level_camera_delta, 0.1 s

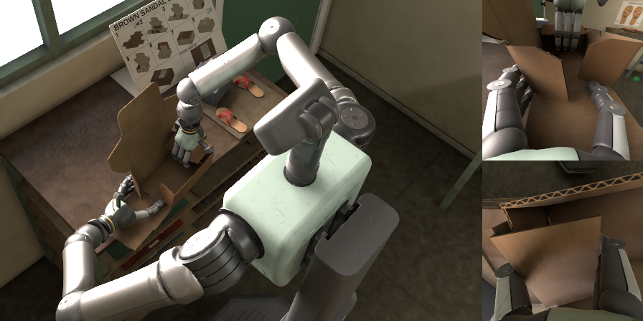R -43 1461 1049, 1 100 1, -62 2 -79, 42, tips 0 -39 145, 23 24 146, 0 21 145, -23 23 146. L -170 1466 897, 61 20 77, 79 0 -62, 97, tips 0 53 150, 23 -68 149, 0 -62 149, -23 -54 148. Base. Camera 2348, 7 81 58, 100 -8 0

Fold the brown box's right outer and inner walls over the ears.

R498498501499502501485t500511499i500500500m500499500r500493499 L501501500500500500491t500495499i500508501m500506499r500506499 B500500500
